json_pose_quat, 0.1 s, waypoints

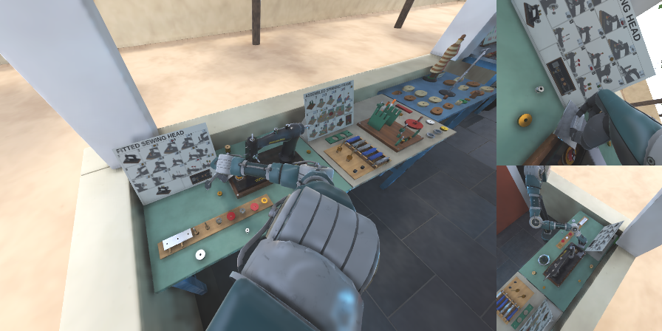R 493 -445 95, -6 -32 -95, 99 -16 -1, 14, tips 14 27 124, 15 67 126, 6 45 63, -10 43 56, -22 42 51. Base. Head -57 50. Camera 94 -70 797, 35 -53 -77, -84 -55 0
{"arm": {"position": [0.493, -0.445, 0.095], "rotation": [0.102, 0.752, 0.639, -0.127], "gripper": 0.014, "thumb": [0.014, 0.027, 0.124], "index": [0.015, 0.067, 0.126], "middle": [0.006, 0.045, 0.063], "ring": [-0.010, 0.043, 0.056], "little": [-0.022, 0.042, 0.051]}, "base": [0.000, 0.000, 0.000], "head": [-0.990, 0.875]}

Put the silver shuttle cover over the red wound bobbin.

{"arm": {"position": [0.460, -0.482, 0.086], "rotation": [0.088, 0.820, 0.548, -0.142], "gripper": 0.001, "thumb": [0.015, 0.038, 0.121], "index": [0.017, 0.055, 0.123], "ring": [-0.011, 0.042, 0.057], "little": [-0.021, 0.041, 0.052]}, "base": [0.000, -0.001, 0.000], "head": [-0.983, 0.872]}
